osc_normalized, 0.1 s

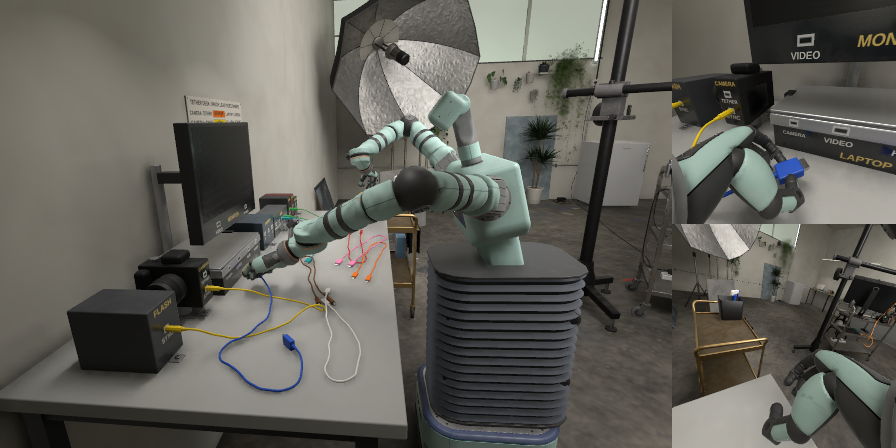R 441 -409 143, 28 -41 -87, -82 -57 0, 16, tips 14 20 91, 14 59 91, 6 37 62. L 714 327 33, 44 -51 -74, -75 -66 0, 8, tips 15 -24 91, 15 -53 92, 5 -37 53. Base. Camera 399 1184 423, 11 -96 -27, -99 -11 -2

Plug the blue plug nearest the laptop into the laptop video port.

[0.000, 0.000, 0.000, 0.000, 0.000, 0.000, 0.60, 0.000, 0.000, 0.000, 0.000, 0.000, 0.000, 0.000, 0.000, 0.000, -0.010, -0.015, 0.064, -0.006, 0.000, 0.108, 1.00, 0.001, -0.009, -0.009, 0.000, 0.007, -0.009, 0.000, 0.000, 0.000, 0.000, 0.000, 0.000]
